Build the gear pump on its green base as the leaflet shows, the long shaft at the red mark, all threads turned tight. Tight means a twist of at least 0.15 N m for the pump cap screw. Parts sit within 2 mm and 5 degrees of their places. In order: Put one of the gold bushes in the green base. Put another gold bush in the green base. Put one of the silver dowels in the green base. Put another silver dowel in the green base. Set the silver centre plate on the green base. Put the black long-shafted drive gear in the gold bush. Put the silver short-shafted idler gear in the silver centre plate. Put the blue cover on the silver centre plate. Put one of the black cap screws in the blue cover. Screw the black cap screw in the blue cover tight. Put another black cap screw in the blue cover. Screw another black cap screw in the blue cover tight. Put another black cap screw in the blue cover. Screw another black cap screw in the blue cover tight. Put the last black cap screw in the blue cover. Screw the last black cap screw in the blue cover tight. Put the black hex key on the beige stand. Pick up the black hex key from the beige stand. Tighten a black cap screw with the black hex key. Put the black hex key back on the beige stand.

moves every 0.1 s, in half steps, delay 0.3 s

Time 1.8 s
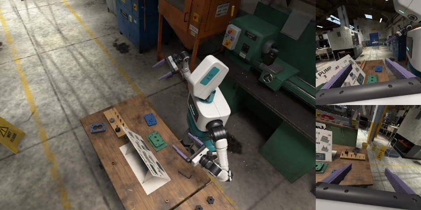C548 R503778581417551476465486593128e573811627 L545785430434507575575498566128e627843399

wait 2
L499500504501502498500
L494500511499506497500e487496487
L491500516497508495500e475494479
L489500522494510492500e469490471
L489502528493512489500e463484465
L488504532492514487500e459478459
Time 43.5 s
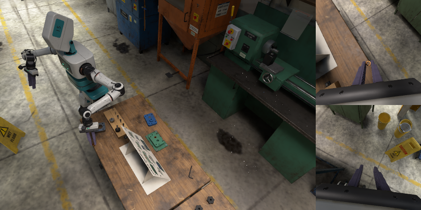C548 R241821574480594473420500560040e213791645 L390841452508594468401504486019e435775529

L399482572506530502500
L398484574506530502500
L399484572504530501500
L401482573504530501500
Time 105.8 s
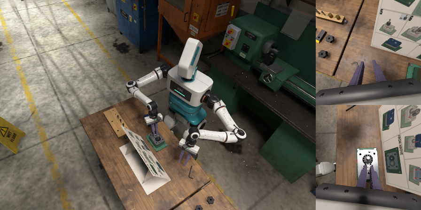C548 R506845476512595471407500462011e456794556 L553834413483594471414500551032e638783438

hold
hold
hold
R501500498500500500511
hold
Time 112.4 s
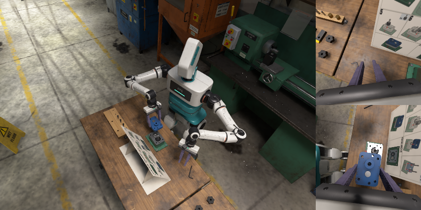C548 R504828491514597479417500444082e452785562 L553834413483594471414500551032e638783438

R508500469
R511500453
R514500446497500501500
R515502446
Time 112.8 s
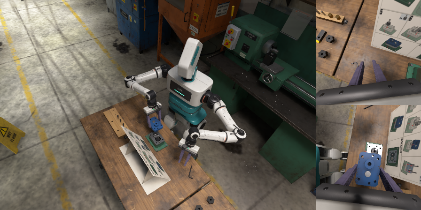C548 R505828489514597479417500445082e452785562 L553834413483594471414500551032e638783438

R514506452
R510510463
R506514477
R501512490
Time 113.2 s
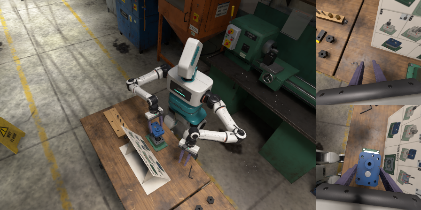C548 R508829477513597479417499444082e457784552 L553834413483594471414500551032e638783438

R501504498
hold
hold
R500498500
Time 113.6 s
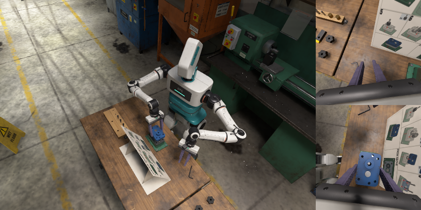C548 R509832473513597478417499445082e460785548 L553834413483594471414500551032e638783438

R500502500
R502508501
R502508501
R499508502
R499508502
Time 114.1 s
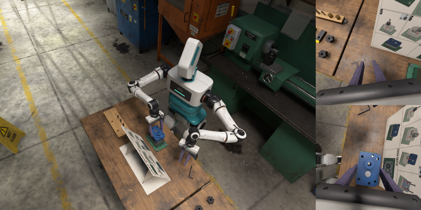C548 R509833473513597478417499445082e460786548 L553834413483594471414500551032e638783438

R502508501
R502508501
R501508503
R499508502
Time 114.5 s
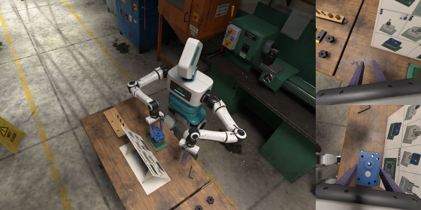C548 R509836473513597478417499445082e460787549 L553834413483594471414500551032e638783438

R500508500
R500506500
R500506500
R499508502
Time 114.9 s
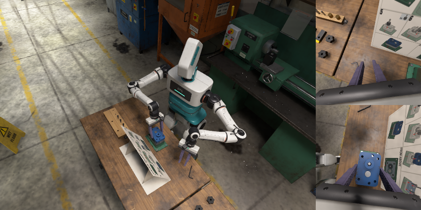C548 R509838473513597478417499445082e460789549 L553834413483594471414500551032e638783438

R499508502
R500508500
R501508503
R502508501
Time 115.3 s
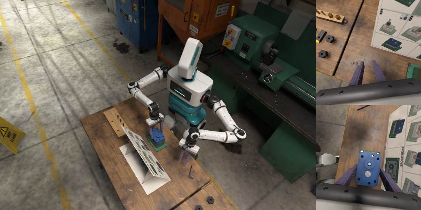C548 R509841473513597478417499445082e460790549 L553834413483594471414500551032e638783438

R500508500
R500508500
R499504502
R499500502
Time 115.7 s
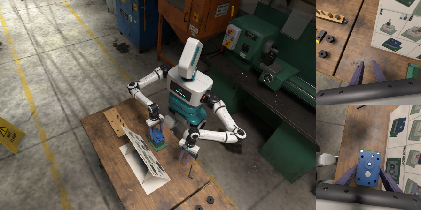C548 R509843473513597478417499445082e460791550 L553834413483594471414500551032e638783438

hold
hold
R500496500
hold
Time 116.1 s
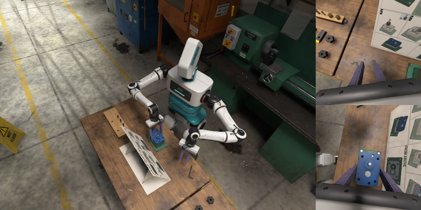C548 R509844473513597478417499445082e460792550 L553834413483594471414500551032e638783438

hold
hold
R500500500500500500514
hold
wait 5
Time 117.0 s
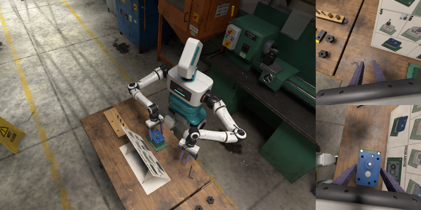C548 R509844473513597478417499444096e460792550 L553834413483594471414500551032e638783438

hold
R496472505
R485444514502500501460
R455442536506498502460
R426458560511496506460
R407476573513496506500
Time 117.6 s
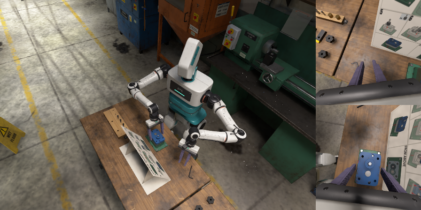C548 R509842473513597478417499445096e460791550 L553834413483594471414500551032e638783438

R398492574513496506460
R389500565515496507470
R381500548515494507500
R376502519514494509500
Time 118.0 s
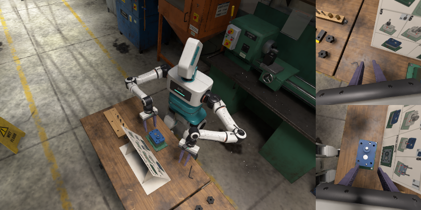C548 R494832485510598484418499443060e453785560 L553834413483594471414500551032e638783438

R378508494511496510500
R397520481510496509500
R420530480508496509500
R450536486
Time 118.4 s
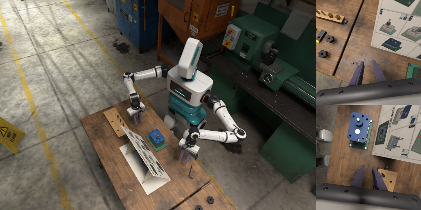C548 R468832495506600494420501439030e449783570 L553834413483594471414500551032e638783438

R473540491501498504500
R487542494
R497536497
R499520497
